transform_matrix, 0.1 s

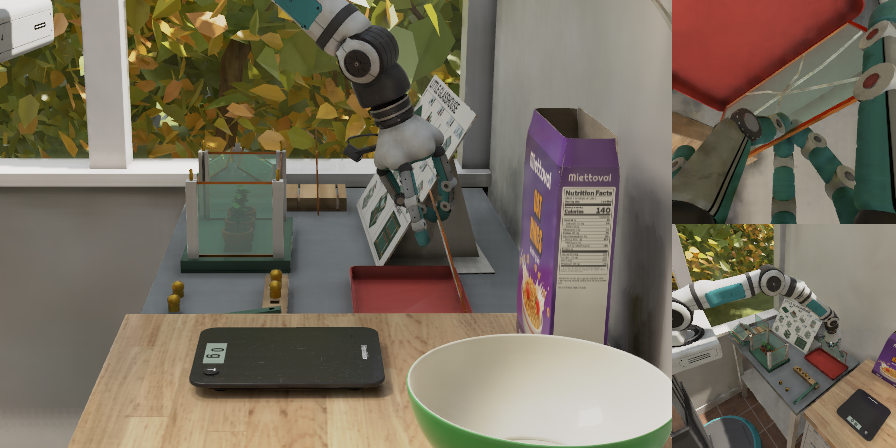R 834 -127 151, 40 4 -91, 91 9 41, 0, tips 0 -5 145, 94 -30 144, 5 8 148, -6 7 146, -91 -30 145. Base. Camera 809 -1714 594, -7 96 -28, 100 8 1
matrix: -0.101 0.909 0.403 0.834 0.995 0.091 0.043 -0.127 0.002 0.406 -0.914 0.151; gripper: 0.000; thumb: 0.000 -0.005 0.145; index: 0.094 -0.030 0.144; middle: 0.005 0.008 0.148; ring: -0.006 0.007 0.146; little: -0.091 -0.030 0.145
base: 0.000 0.000 0.000

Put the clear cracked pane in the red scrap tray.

matrix: -0.101 0.909 0.403 0.833 0.995 0.091 0.043 -0.127 0.003 0.406 -0.914 0.145; gripper: 0.022; thumb: 0.001 0.021 0.123; index: 0.098 -0.032 0.140; middle: -0.008 -0.010 0.133; ring: 0.010 -0.014 0.126
